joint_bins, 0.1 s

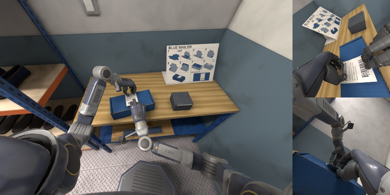R joints 14 24 -95 92 -77 -57 98, 441 153 101, 79 39 -47, 44 17 88, 5, tips 15 35 124, 23 55 125, 6 55 124, -10 43 56, -22 42 51. L joints 40 44 -42 92 53 -90 -28, 529 194 94, 1 -1 -100, -70 72 -1, 22, tips 16 -28 125, 21 -66 126, 4 -64 125, -13 -66 122, -28 -68 109. Torso joints 532. Base. Camera 108 14 589, 63 11 -77, 17 -99 0

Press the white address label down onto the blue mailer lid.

134 126 122 132 127 127 125 16 128 128 128 128 131 128 128 130 128 128 127 130 128 127 129 128 128 128 128 128 128 128 87 128 128 128 128 128 128 128 128 128 128 128 128 128 128 128 128 128 128 128
